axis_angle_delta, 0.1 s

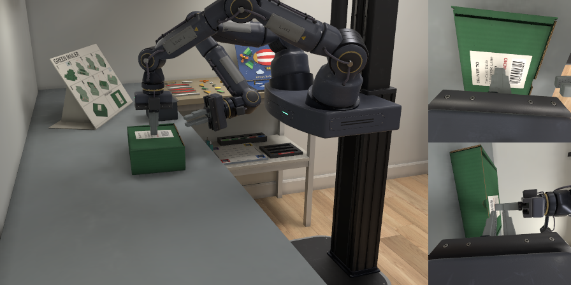R 488 8 108, 97 18 -15, 16 -1 99, 11. L 599 5 86, 4 0 -100, -100 8 -4, 0. Base. Camera 821 1408 530, -27 -91 -33, -96 29 -2

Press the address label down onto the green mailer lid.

right position: 0.0 0.0 0.0
left position: -0.1 0.0 -0.4; rotation: 0.13 0.96 -0.26 0.1; gripper: 0.0
base: 0.0 0.0 0.0
